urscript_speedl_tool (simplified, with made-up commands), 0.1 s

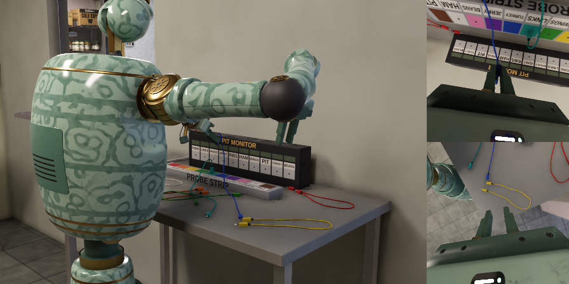R 196 225 1303, -16 96 24, 85 0 53, 25. L 7 307 1771, 63 61 47, -61 2 79, 11. Base. Camera 1311, 0 18 98, 100 0 0

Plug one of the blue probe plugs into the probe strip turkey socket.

right: speedl(in_tool([0.000, 0.000, 0.000, 0.00, 0.00, 0.00]), a=5)
right: rq_move(196)
left: speedl(in_tool([0.097, 0.042, 0.181, -0.28, -0.32, -0.15]), a=5)
left: rq_move(255)
set_base([0.000, 0.000, 0.00])
